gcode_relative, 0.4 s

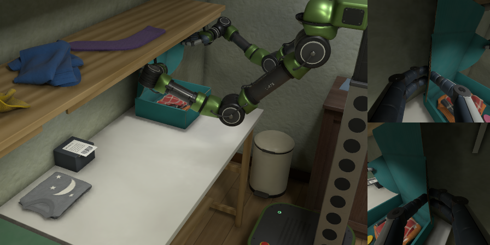R 769 -190 288, 79 58 -21, 61 -79 8, 0, tips 0 -8 146, 12 8 147, -12 8 147. L 775 170 288, 77 -61 -21, -63 -77 -8, 0, tips 0 8 145, 12 -8 146, -12 -8 147. Base. Camera -144 1739 1040, 37 -79 -49, -90 -44 3

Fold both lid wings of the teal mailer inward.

T1 G91 G1 X-3.9 Y6.7 Z-1.1 A0.4 B0.9 C-4.5 S0.0
T1 M100 (thumb) 0.0 8.4 -4.5
T1 M100 (index) 0.0 -6.7 -3.2
T1 M100 (middle) 0.0 -6.8 -3.4
T2 G91 G1 X-4.0 Y-5.6 Z-1.5 A-0.4 B0.8 C4.8 S0.0
T2 M100 (thumb) 0.0 -7.6 -3.7
T2 M100 (index) 0.0 5.4 -2.2
T2 M100 (middle) 0.0 5.6 -2.3
